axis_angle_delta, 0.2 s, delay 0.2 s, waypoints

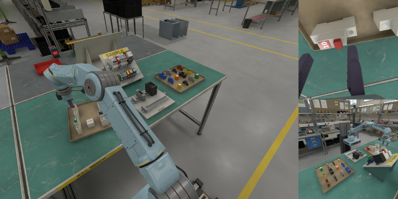R 725 94 106, 0 0 -100, -97 23 0, 54. Base. Camera 5 131 653, 58 -48 -66, -63 -77 0

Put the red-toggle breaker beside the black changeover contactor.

position: 0.0 -0.1 -3.3; rotation: 0.43 -0.38 -0.82 0.1
base: 0.0 0.1 0.0
